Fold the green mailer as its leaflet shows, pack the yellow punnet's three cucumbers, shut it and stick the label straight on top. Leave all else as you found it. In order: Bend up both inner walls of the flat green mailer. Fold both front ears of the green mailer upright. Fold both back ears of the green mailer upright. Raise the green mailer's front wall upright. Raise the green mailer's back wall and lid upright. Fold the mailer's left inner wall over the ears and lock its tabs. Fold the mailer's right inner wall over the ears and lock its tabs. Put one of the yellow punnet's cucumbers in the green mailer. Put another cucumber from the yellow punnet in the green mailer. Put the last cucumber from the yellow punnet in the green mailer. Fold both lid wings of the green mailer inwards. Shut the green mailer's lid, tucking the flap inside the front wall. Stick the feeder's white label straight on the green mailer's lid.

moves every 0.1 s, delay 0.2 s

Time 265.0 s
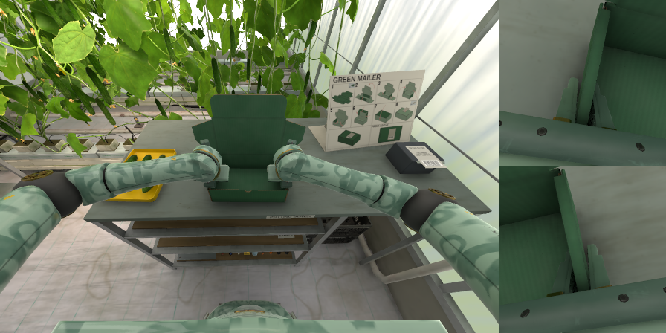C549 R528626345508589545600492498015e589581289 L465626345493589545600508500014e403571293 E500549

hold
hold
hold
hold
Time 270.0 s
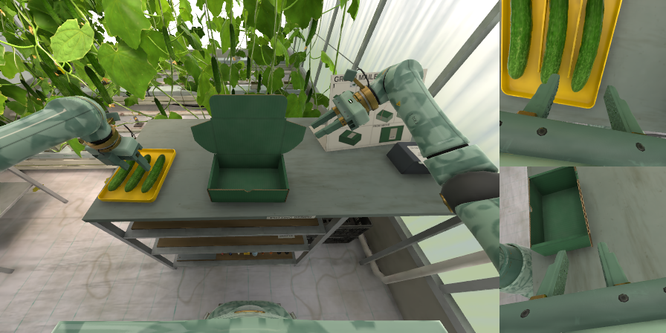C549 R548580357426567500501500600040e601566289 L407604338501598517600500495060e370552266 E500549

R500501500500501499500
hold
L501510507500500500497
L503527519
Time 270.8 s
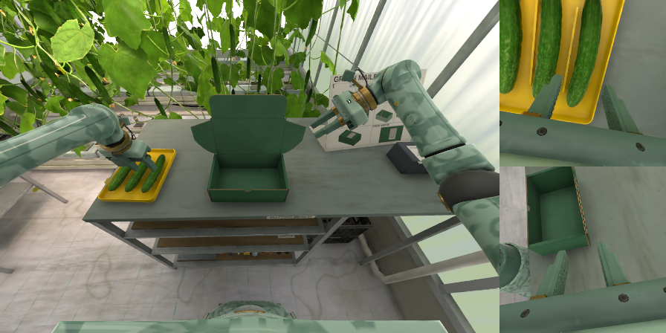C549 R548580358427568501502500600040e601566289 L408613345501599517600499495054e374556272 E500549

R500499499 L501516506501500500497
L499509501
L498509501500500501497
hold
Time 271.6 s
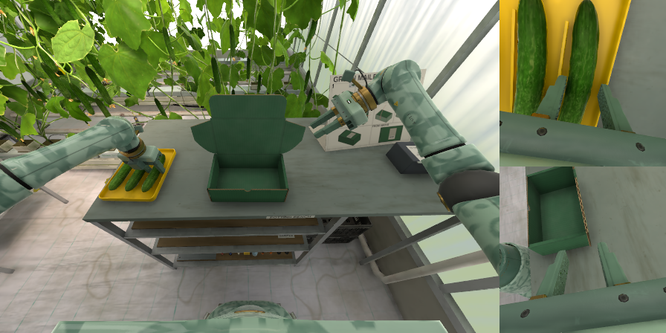C549 R548580358427568501502500600040e601566290 L408624352503598518600498495043e379562277 E500549

L496508500500500503497
hold
L496508500500500503497
hold
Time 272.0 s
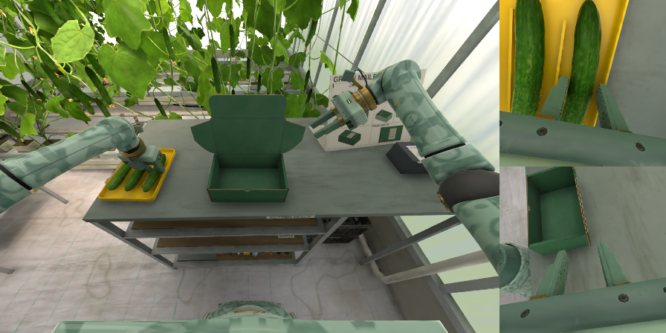C549 R548580358427568501502500600040e601566290 L409624352503598518600498495038e379562276 E500549

L495508500499499502497
hold
L495508500500500503497
hold
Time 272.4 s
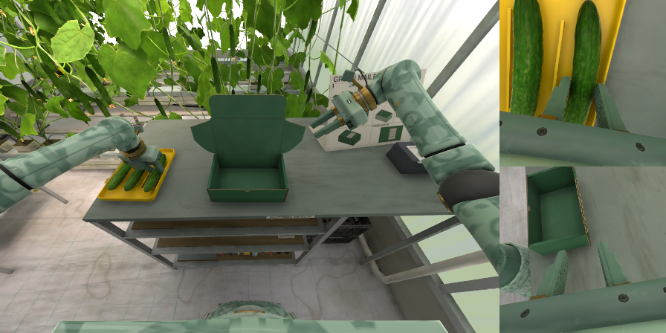C549 R548580358427568501502500600040e601566290 L409624352503598518600498495033e379562277 E500549

hold
hold
L495504500
L495501500500499503508
L495501500
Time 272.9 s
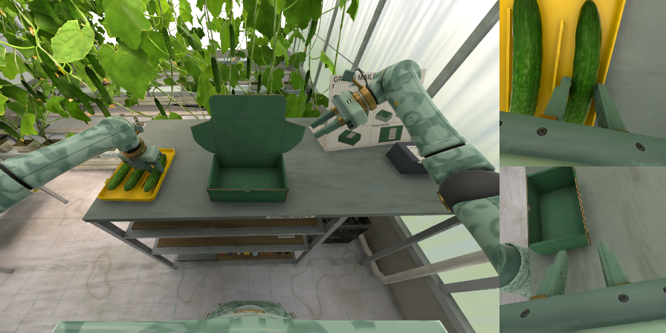C549 R548580358427568501502500600040e601566290 L409624352503598518600498495032e379562277 E500549

L498501499
L498501499500500501500
L498499499
L498488496
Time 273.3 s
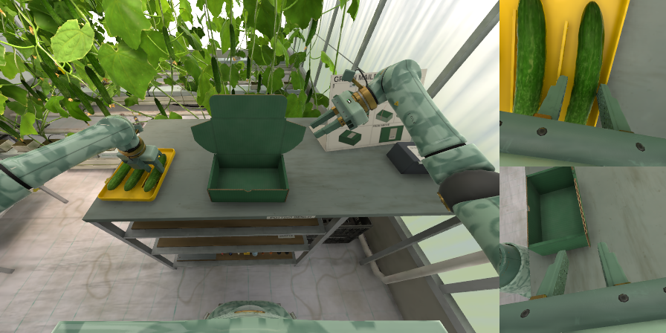C549 R548580358427568501502500600040e601566289 L408623352501598518600499495040e379562276 E500549

L498474492500500501519
L499467484
L499468475
L499470469
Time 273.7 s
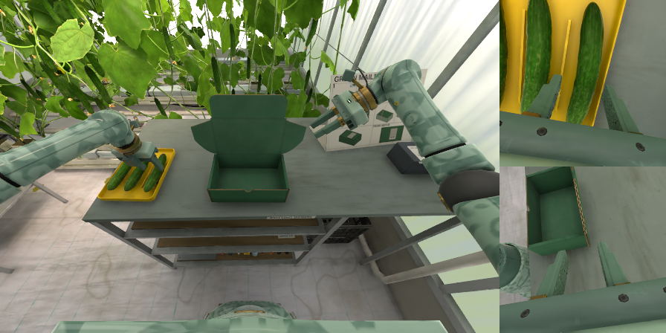C549 R548580358427568501502500600040e601566289 L408617350501598518600500495059e377559275 E500549

L499472471
L500482481
L500493492
hold
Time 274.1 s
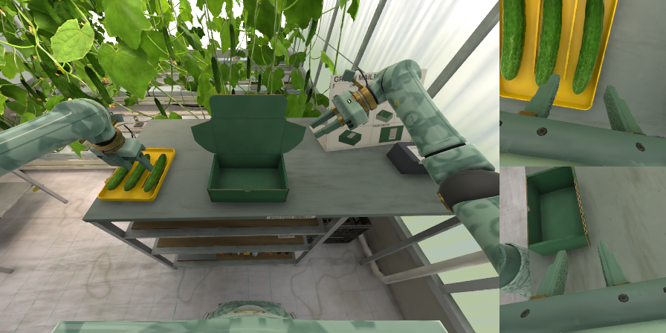C549 R548580358427568501502500600040e601566289 L408605339501598518600500495059e371553267 E500549

hold
L499514511493500491497
L499529523487499483500
L499537528486499482497
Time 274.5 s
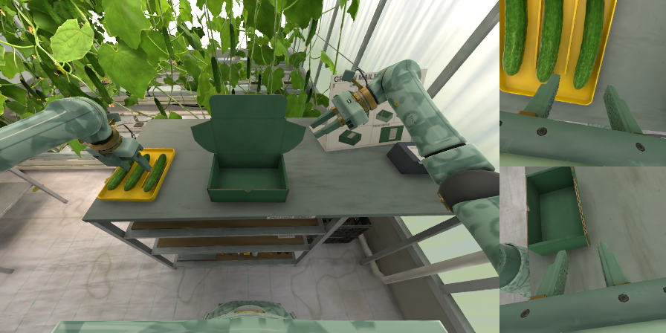C549 R548580358427568501502500600040e601566289 L408604338502599517600499495058e370552266 E500549

L502536527490500486500
L504530520495500492497
L506524514
L505518508500500500497
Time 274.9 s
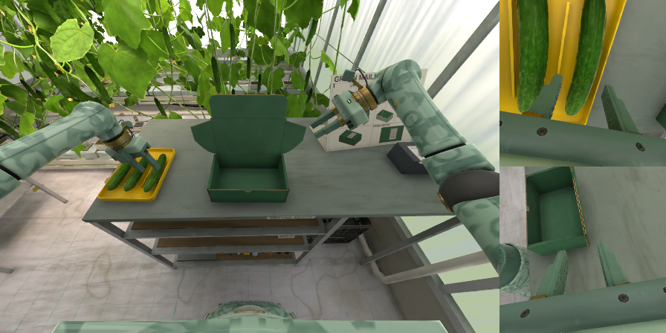C549 R548580358427568501502500600040e601566289 L408619349525597500597475498050e379559277 E500549

L503512504
L501506502501500500497
hold
L500503500500500501497
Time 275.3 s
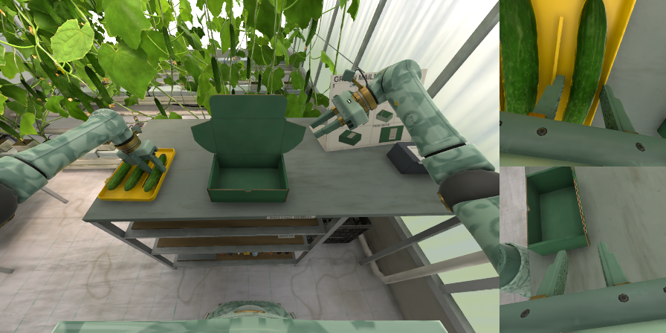C549 R548580358427568501502500600040e601566289 L410625352526596499596474498044e385563282 E500549

hold
L500503500500500501497
hold
L499503500500500501497
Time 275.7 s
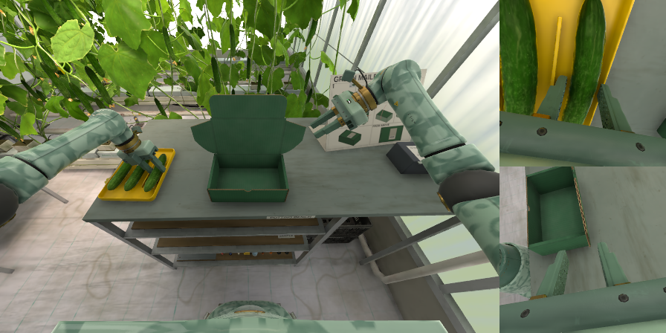C549 R548580358427568501502500600040e601566289 L410625352527596499596473498039e385563282 E500549

hold
L498503499500499501497
hold
L498503499500500501497
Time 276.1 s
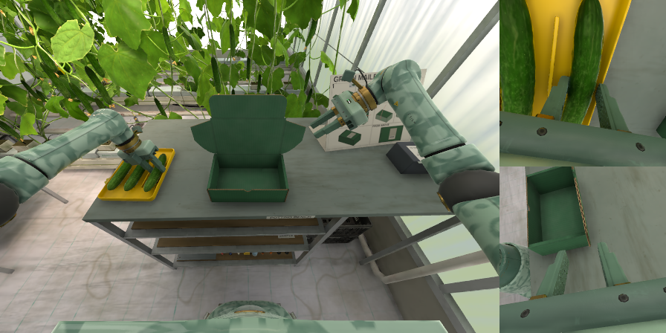C549 R548580358427568501502500600040e601566289 L410625352527596499596473497034e385563282 E500549

hold
L498503499500500501497
hold
hold
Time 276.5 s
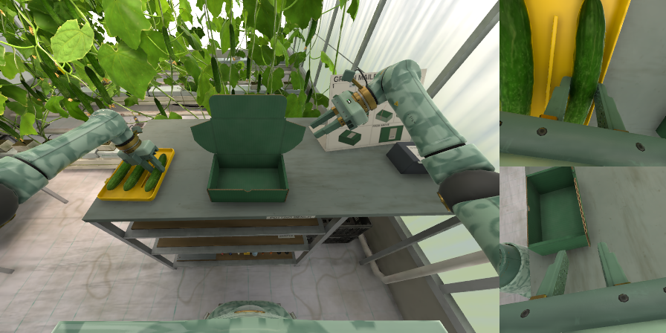C549 R548580358427568501502500600040e601566289 L410625352527596499596473498031e385563282 E500549

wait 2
L497488499
L500474499500501502500
L514465496503507503500
L530465491505515505500
